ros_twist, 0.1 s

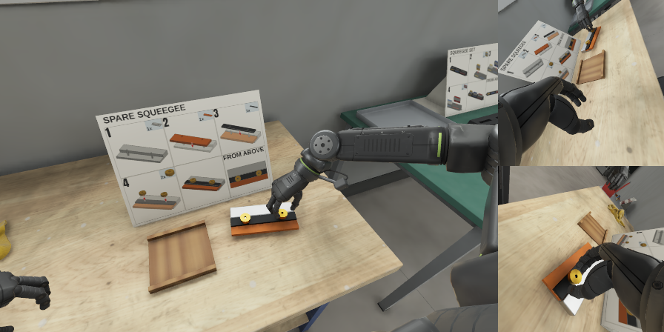R 429 -240 933, 0 -2 -100, -1 100 -2, 34, tips 13 16 105, 20 63 106, 6 63 105, -8 34 55, -18 33 50. L 342 269 1011, 0 0 -100, -57 82 0, 34, tips 12 -16 104, 20 -62 105, 5 -62 105, -8 -34 56, -18 -33 50. Base. Head -20 43. Camera 130 -29 1422, 69 -25 -68, -34 -94 0

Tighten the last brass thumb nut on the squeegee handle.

right_twist: {linear: {x: 0.003, y: 0.005, z: 0.008}, angular: {x: -0.02, y: 0.01, z: 1.89}}
right_gripper: {position: 0.035}
right_thumb: {thumb_x: 0.000, thumb_y: 0.000, thumb_z: 0.000}
right_index: {index_x: 0.000, index_y: 0.000, index_z: 0.000}
right_middle: {middle_x: 0.000, middle_y: 0.000, middle_z: 0.000}
right_ring: {ring_x: 0.000, ring_y: 0.000, ring_z: 0.000}
right_little: {little_x: 0.000, little_y: 0.000, little_z: 0.000}
left_twist: {linear: {x: 0.000, y: 0.000, z: 0.000}, angular: {x: 0.00, y: 0.00, z: 0.00}}
left_gripper: {position: 0.034}
left_thumb: {thumb_x: 0.000, thumb_y: 0.000, thumb_z: 0.000}
left_index: {index_x: 0.000, index_y: 0.000, index_z: 0.000}
left_middle: {middle_x: 0.000, middle_y: 0.000, middle_z: 0.000}
left_ring: {ring_x: 0.000, ring_y: 0.000, ring_z: 0.000}
left_little: {little_x: 0.000, little_y: 0.000, little_z: 0.000}
cmd_vel: {linear: {x: 0.000, y: 0.000}, angular: {z: 0.00}}
head: {pan: 0.00, tilt: 0.00}
